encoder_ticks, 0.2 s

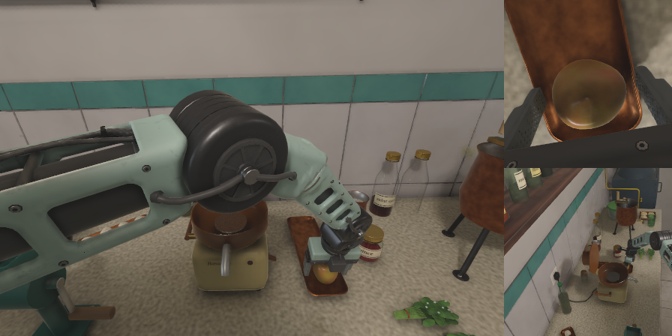R joints 82 76 9 59 8 38 -67, 427 -773 35, 24 -8 -97, -33 -94 0, 89. Torso joints 920. Camera 75 -449 541, 86 -30 -42, -34 -94 -2
2980,2909,2150,2720,2143,2482,1283,89,920

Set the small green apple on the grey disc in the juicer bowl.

2983,2909,2153,2723,2143,2477,1280,57,920
